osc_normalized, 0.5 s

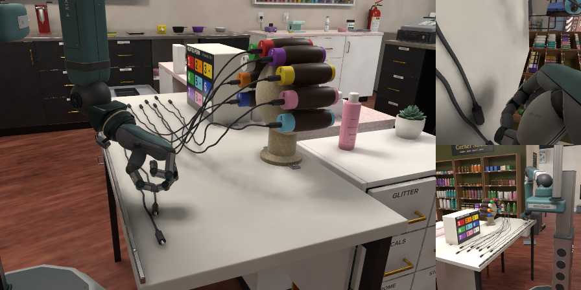R 370 -442 41, -11 -70 -71, 98 -18 3, 0, tips 18 38 105, 20 47 107, 6 45 63. Camera 254 -1036 370, 34 87 -36, 93 -36 2

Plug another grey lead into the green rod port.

[0.001, 0.002, 0.002, 0.000, 0.000, 0.000, 0.68, -0.019, -0.197, 0.090, -0.040, 0.225, 0.091, 0.001, -0.005, 0.064]
